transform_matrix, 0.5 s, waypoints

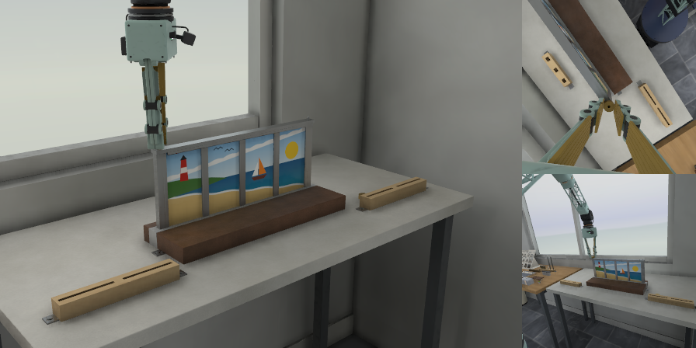R 887 235 249, 0 0 -100, -73 68 0, 26. Base. Camera -198 885 567, 72 -62 -31, -65 -76 1
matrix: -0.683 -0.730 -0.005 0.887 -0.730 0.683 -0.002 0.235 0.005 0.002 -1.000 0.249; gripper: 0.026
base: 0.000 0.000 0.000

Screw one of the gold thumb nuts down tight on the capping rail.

matrix: -0.846 -0.534 -0.005 0.887 -0.534 0.846 0.000 0.235 0.004 0.002 -1.000 0.249; gripper: 0.041
